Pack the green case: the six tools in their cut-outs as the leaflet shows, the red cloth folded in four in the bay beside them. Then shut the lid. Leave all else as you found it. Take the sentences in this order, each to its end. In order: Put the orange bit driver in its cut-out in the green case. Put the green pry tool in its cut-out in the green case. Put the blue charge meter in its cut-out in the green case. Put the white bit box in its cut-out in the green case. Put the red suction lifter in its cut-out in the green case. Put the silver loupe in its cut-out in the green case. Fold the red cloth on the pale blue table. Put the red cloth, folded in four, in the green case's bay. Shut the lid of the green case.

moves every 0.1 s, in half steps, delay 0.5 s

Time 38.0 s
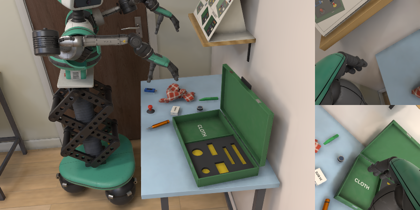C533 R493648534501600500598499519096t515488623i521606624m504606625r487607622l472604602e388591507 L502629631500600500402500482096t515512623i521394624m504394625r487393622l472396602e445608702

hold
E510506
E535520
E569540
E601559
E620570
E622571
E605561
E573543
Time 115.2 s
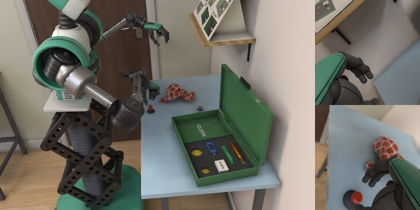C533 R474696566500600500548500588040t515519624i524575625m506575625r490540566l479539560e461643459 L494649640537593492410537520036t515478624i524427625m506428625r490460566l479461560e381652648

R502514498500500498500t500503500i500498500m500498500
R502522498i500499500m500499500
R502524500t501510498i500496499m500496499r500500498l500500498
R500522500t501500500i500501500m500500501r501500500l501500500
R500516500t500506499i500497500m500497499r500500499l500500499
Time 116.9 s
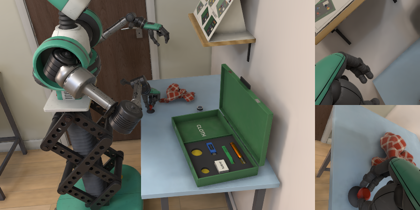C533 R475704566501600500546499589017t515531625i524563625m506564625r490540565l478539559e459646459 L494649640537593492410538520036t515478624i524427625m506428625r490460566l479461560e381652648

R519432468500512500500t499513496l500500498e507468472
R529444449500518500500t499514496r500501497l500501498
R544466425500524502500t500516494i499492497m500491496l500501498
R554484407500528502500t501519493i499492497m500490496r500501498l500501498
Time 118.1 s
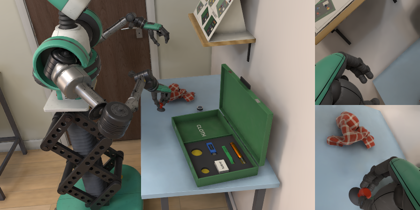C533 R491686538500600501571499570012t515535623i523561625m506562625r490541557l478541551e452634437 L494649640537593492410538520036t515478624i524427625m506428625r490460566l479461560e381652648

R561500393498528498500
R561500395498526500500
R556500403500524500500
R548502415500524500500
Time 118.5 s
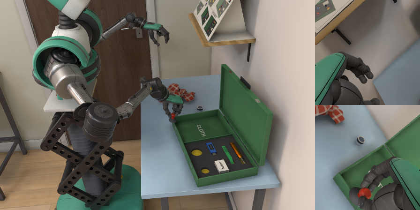C533 R504686515500600500584500554013t515535623i523562625m506562625r490542556l478542551e444627427 L494649640537593492410538520036t515478624i524427625m506428625r490460566l479461560e381652648

R534518437500522500500t499514495i500494498m500492496r500501500
R523532461498518498500t499513496m500492497
R512534480498512498500
R504526494500508500500i499495499
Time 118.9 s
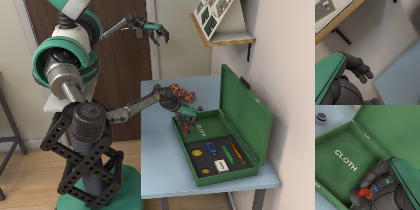C533 R517686493500600500593500536013t515535623i523562625m506562625r490542556l478542551e437622421 L494649640537593492410538520036t515478624i524427625m506428625r490460566l479461560e381652648

R500516500
hold
hold
hold
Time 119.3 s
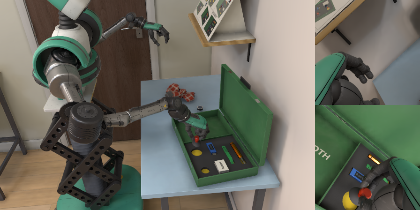C533 R525689478500600500598500521012t515535623i524561625m506563625r490543556l478542551e436622421 L494649640537593492410538520036t515478624i524427625m506428625r490460566l479461560e381652648

hold
hold
R500498502
hold
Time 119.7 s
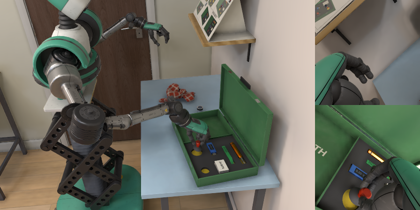C533 R526693478500600500598500517013t514534624i523561625m507563625r490543556l478542551e437624421 L494649640537593492410538520036t515478624i524427625m506428625r490460566l479461560e381652648

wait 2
R500500500
R498504500
R496508500
R496508500
R496508500
R496510500e502496500
R498510500
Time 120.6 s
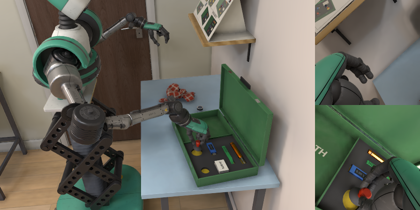C533 R526693478500600500598500517013t514534624i523561625m507563625r490543556l478542551e437624421 L494649640537593492410538520036t515478624i524427625m506428625r490460566l479461560e381652648

R500510500
R498510502
R498510500
R500510500
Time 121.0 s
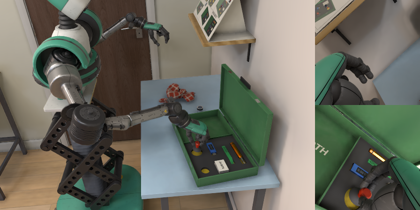C533 R526695478500600500598500517013t514534624i523561625m507563625r490543556l478542551e436624421 L494649640537593492410538520036t515478624i524427625m506428625r490460566l479461560e381652648

R500510500
R500510500
R498510500t501513496m499491496
R498508500
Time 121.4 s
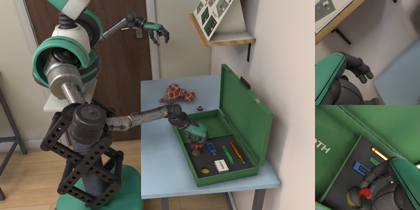C533 R525697478500600500598500517013t514534624i523561625m507563625r490543556l478542551e437624422 L494649640537593492410537520036t515478624i524427625m506428625r490460566l479461560e381652648

R500508500
R500506500
hold
R500502500t501516494i499494498m500491496
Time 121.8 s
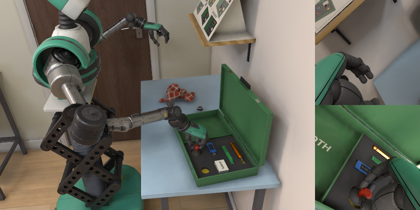C533 R525699478500600500598500517013t514534624i523561625m507563625r490543556l478542551e437625422 L494649640537593492410537520036t515478624i524427625m506428625r490460566l479461560e381652648

Rt502518494i499493498m500490496
Rt502519493
Rt501510497i500496499m500494498
Rt500499500i500501500m499500500
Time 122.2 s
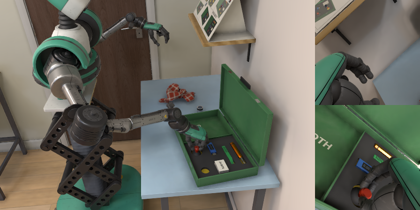C533 R525701478500600500598500517012t514534624i523561625m506562624r490543556l478542551e437626422 L494649640537593492410538520036t515478624i524427625m506428625r490460566l479461560e381652648

Rm500501500
Rt500498500i500502500m500502500
Rt500498500i500502500m500502500
Rt500498500i500503500m500503500
Rt500494500i500505500m500506500r500498503l501498502
Rr500497504l501498503
Rm500502500r500498507l501498506
Rt500498500l500499504
R500492500r500500504
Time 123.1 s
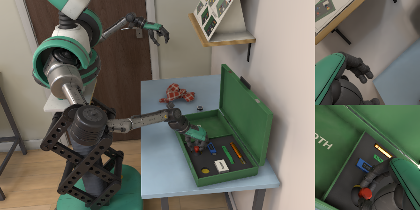C533 R525701478500600500598500517018t515531624i524564625m506565625r490543556l478542551e437626422 L494649640537593492410538520036t515478624i524427625m506428625r490460566l479461560e381652648

R498482500m500500501r500500502l500500502
R492468498t501493501i500507501m500506501r500500502
R480454498t501490500i500509500m500509500r500500502
R478454507498502502500i500508500l501500502
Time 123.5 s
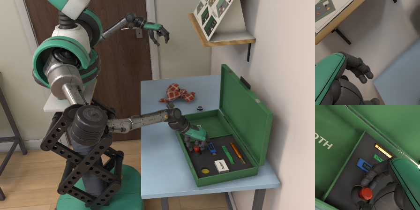C533 R525701478500600500598500517028t514526624i524568625m506569625r490540562l479539556e437626422 L494649640537593492410538520036t515478624i524427625m506428625r490460566l479461560e381652648

R487468526t500495500m500504500
R503484550500502500500
R514494576500502500500
R522500597500504500500e563530550
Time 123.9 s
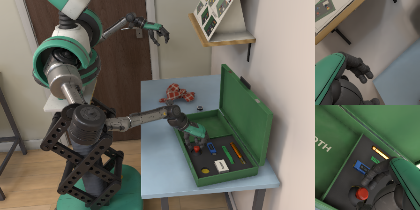C533 R524697478500600500598499517034t515523624i524571626m506572625r490540565l478539558e436625421 L494649640537593492410537520036t515478624i524427625m506428625r490460566l479461560e381652648

R527500613500506500500
R527500619500506500500
R527502621
R529500621500504500500e566526594
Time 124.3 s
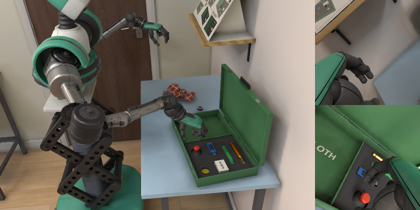C533 R522691485500600500599500516047t515516624i524577625m506578625r490540566l479539560e437624421 L494648640537593492410538520036t515478624i524427625m506428625r490460566l479461560e381652648

R529500621500506500500e561518602
R527500621e553516605
R527502621498504498500e545512611
R525502613500506498500e535506611
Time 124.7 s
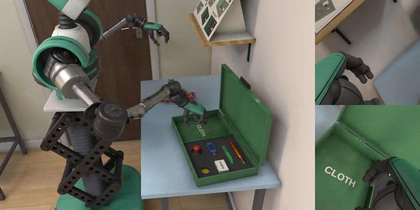C533 R528691509500600500599500512047t515515624i524577625m506578625r490540566l479539560e451631435 L494649640537593492409537520036t515478624i524427625m506428625r490460566l479461560e381652648

R523502603
R518514580500504498500
R513534554
R507544530500502500500
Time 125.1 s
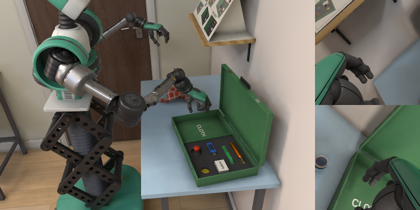C533 R534691535499600500600501509047t515516624i524577625m506578625r490540566l479539560e464636456 L494649640537593492409537520036t515478624i524427625m506428625r490460566l479461560e381652648

R502538510
R500522500
R500510498
hold
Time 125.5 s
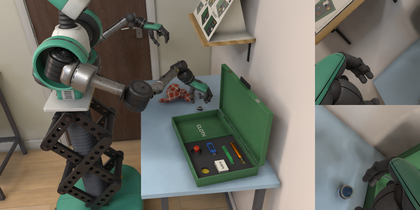C533 R538693556500600499600501505047t515516624i524577625m506578625r490540566l479539560e470637478 L494649641537593492409537520036t515478624i524427625m506428625r490460566l479461560e381651648

hold
hold
R500508504502502498500t500504500i500499500m500499500
R500518510t501511499i500496500m500495499r500500499l500500499
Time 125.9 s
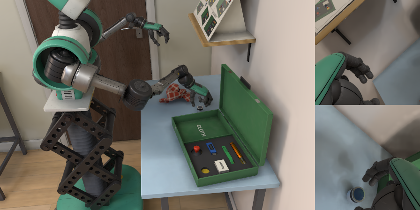C533 R539700558499600499600501505047t515516624i524577625m506578625r490540566l479539560e469639485 L494649640537593492410537520036t515478624i524427625m506428625r490460566l479461560e381652648

R498524508t500504500i500499500m500499500r500499500l500500499
R500522502t500509499i500495500m500495499r500500498l500500498
R500514500t499499500i500498500m500499500r500500501l500500501
Rt500505500i500493500m500493500
Rt500508500i500489500m500489500r500500501
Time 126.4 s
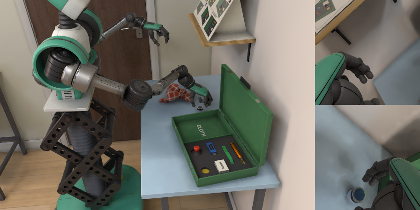C533 R539701558500600500600500504046t515516624i524577625m506578625r490540566l479539560e468640485 L494649640537593492410538520036t515478624i524427625m506428625r490460566l479461560e381652648

Ri500489500m500489500
Rt500503499i500499499m500499499l500500499
Rt501512496i499498498m500497497r500500497l501500497
Rt502519494i499496498m500494497
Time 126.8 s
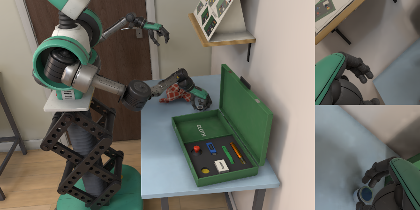C533 R539705560500600500600500504033t515525624i524573625m506573625r490540565l479539558e467641487 L494649640537593492410537520036t515478624i524427625m506428625r490460566l479461560e381652648

R500498500t501513496i499496499m500494498r500500497
R500488500t500512497i499494499m500492498r500500497l501501497
R500472498i499493498m500491497
R498450490r500500497e513480474
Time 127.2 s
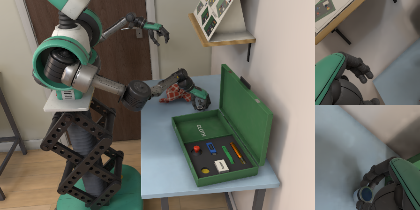C533 R539705560500600500600500504024t515527625i524564626m506567626r490540566l478539560e467641487 L494649640537593492410538520036t515478624i524427625m506428625r490460566l479461560e381652648

R499432478r500500497l500500498
R497434454500498500500t500514496l500500498
R496448428500496500500t501516495i499493498m500491497r500501497l500500498
R492472402500496500500t501518494i499492498m499490496l500501498
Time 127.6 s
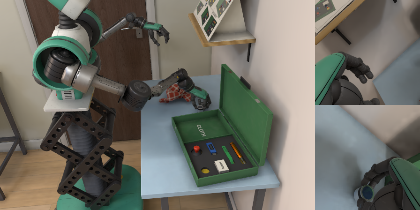C533 R539704560500600500600500504023t516530623i524566625m506569625r490540563l479539556e467641487 L494649640537593492410537520036t515478624i524427625m506428625r490460566l479461560e381652648

R491488382500496502500t501519494m499489496e475490391
R489498374500496502500t501520494i498491498m499488496r500501499e465486389
R489498374500496500500m500488496l500501499e457484393
R489500374500496502500t501516495i499493498m500490497r499501499e450482401
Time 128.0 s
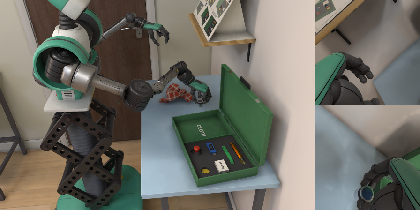C533 R538692555501600500600499504022t516529624i524565625m506568625r490540559l479540553e470637479 L494649641537593492410538520036t515478624i524427625m506428625r490460566l479461560e381652648

R489500374500496502500t500514496i499494498m501491497r499501499e446478409
R491500374500496500500t500513496e442474415
R489500374500496500500r500501499e440470422
R489500374500496502500
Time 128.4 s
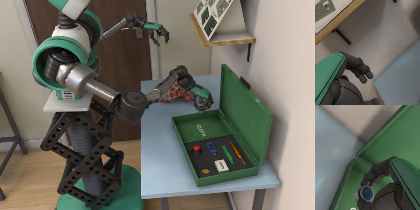C533 R537688531501600500600499507022t516530624i524565625m505568625r490541557l479541552e465635456 L494648640537593492410538520036t515478624i524427625m506428625r490460566l479461560e381652648

R491498374500496502500
R491500374500496500500
R491498374
R489500382500498500500
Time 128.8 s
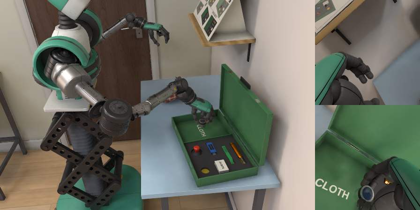C533 R535689504501600500599499511022t515529624i523565625m506568625r490542556l478542551e453631436 L494649640537593492410538520036t515478624i524427625m506428625r490460566l479461560e381652648

R491502396502496500500
R494514420t500516495
R497528446500498500500t500515496
R499534472t501517495i499493499m499490497
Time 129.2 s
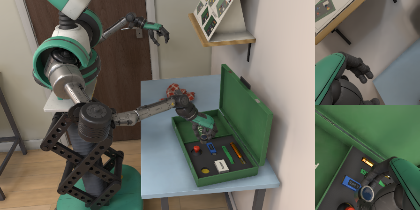C533 R532689477500600500599500514022t515529624i523565625m507568625r490543556l478542551e440624423 L494649640537593492410538520036t515478624i524427625m506428625r490460566l479461560e381652648

R500528490t501514496i500495499m499491497
R498516500
hold
R500500500
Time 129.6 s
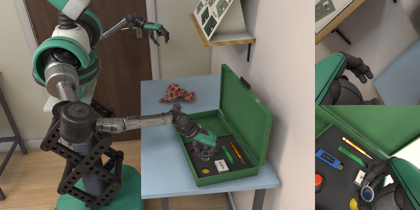C533 R531690454500600501599499516022t515529624i523565625m507568625r490543556l478542551e431619417 L494648640537593492410538520036t515478624i524427625m506428625r490460566l479461560e381652648

R500500500
hold
R500502502498498500500
R500506504
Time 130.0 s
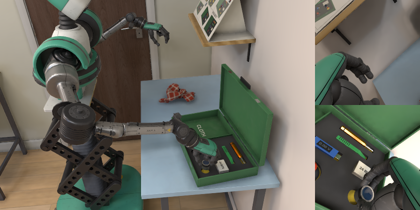C533 R530696451500600501599500517022t515529624i524565625m506568625r490543556l478542551e431621418 L494649640537593492409537520036t515478624i524427625m506428625r490460566l479461560e381652648

R500510506
R500510504
R500510504
R500510502
R500510500
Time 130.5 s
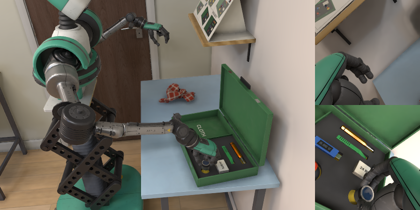C533 R530696451500600500599500517022t515529624i524565625m506568625r490543556l478542551e431621418 L494649640537593492410537520036t515478624i524427625m506428625r490460566l479461560e381652648

R500510500e506496502
R500510500
R500508500
R498512500
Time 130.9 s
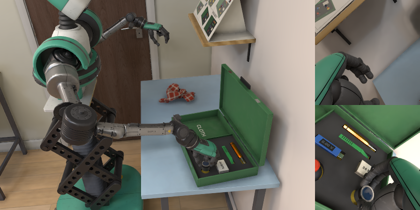C533 R531698452500600500598500517022t515529624i524565625m506568625r490543556l478542551e432622418 L494649640537593492410537520036t515478624i524427625m506428625r490460566l479461560e381652648

R500512500
R500510500
R500508500
R500500500t501516495i498494498m500490496
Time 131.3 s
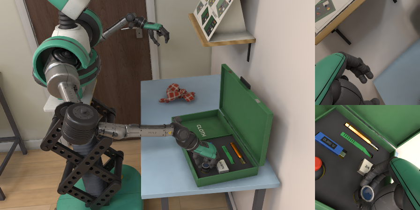C533 R531701452500600500598500518022t515529624i524565625m506568625r490543556l478542551e433622419 L494648640537593492410538520036t515478624i524427625m506428625r490460566l479461560e381652648

Rt501518494i498493498m500489496
hold
hold
hold
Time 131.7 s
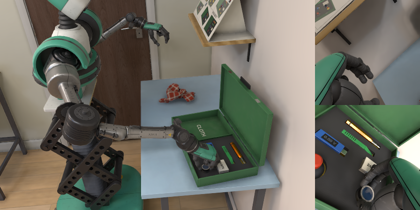C533 R531703452500600500598500517022t515529624i524565625m506568625r490543556l478542551e433622419 L494649640537593492410538520036t515478624i524427625m506428625r490460566l479461560e381652648

hold
Rm500490496
R500500502t500508498i500497499m500495498
Rt500499500i500501500m500500501
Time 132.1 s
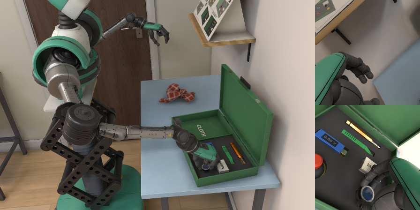C533 R531703452500600500598500517022t515529624i523565625m505568625r490543556l478542551e433622419 L494649640537593492410538520036t515478624i524427625m506428625r490460566l479461560e381652648

Rm500501500
Rt500499500i500502500m500502500
Rt500498500i500502500m500502499
Rt500497500i500504500m500503500
Rt500497500
Rt500497500i500503500m500501500r500498502l500499501
Rt500497500r500498506l501498505
Rm501500500r500499505l500499504
R500492500i500501500r500500503l500499503
R500480500r500500505l500499505
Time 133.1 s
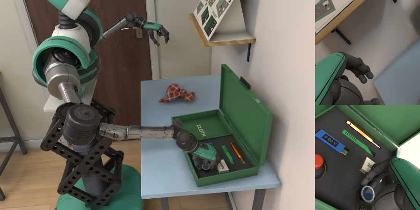C533 R531703452500600500598500518029t515526624i524569625m505571625r490543556l478542551e433623419 L494649640537593492410537520036t515478624i524427625m506428625r490460566l479461560e381652648

R500460500500496500500r500499505l501499505
R500442500500492500500t501506499i500498500m500497499r500500503l501500503
R496442512500490500500t500502500m500498500r500500502l501500501
R491458530500488500500t500503500i500499500
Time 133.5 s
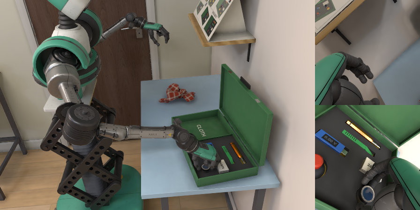C533 R531703452500600500598500518034t515523624i524571625m506572625r490541561l478540555e433623419 L494649640537593492410538520036t515478624i524427625m506428625r490460566l479461560e381652648

R485478556500486500500t501510498i499495499m500495499r500500498l500500498
R478490583500484500500t500500501i500500501m500499500r500500501l500500501
R469496607502482502500t500507499i500496500m500496499r500500499l500500499
R465498619502480502500t499495502i501501501m500501501r500500501l500500501 Lt500499500i500501500m500501500
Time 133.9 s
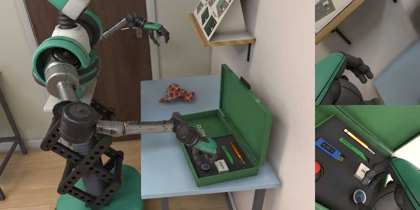C533 R531693452501600500598499521031t515525624i524571625m506571625r490540565l479539559e431620418 L494649640537593492410538520036t515478624i524427625m506428625r490460566l479461560e381652648

R461500627500478500500 L502504498502508500500t500498500
R461500629500478500500t500495501r500500501e535518523 L506512494504518502500t500490498i500505499m500504499r500500498l500500499
R463498629502478500500 L514524486506534504500t500497500i500503500m500503500r500501500
R465496629502478500500 L523536479510552504500t500492499i500504499m500504499r500500499
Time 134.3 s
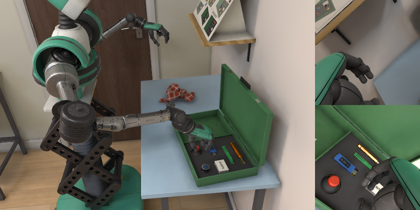C533 R526689466501600500595499532024t516529623i523568625m506568624r490540565l479539559e431619418 L494649640537593492410537520036t515478624i524427625m506428625r490460566l479461560e381652648

R463498629502478500500 L527544477512564504500t501485496i499508498m499508497r500500497l500500498
R463498629502478500500 L527546475512566504500t500499500i500501500m500501500r500499500l500500501
R463498629500478500500e555530557 L527546475514566504500t500507501i500498501m500498501r500500501l500500501
R463498627500478500500e556528565 L527544475514566504500
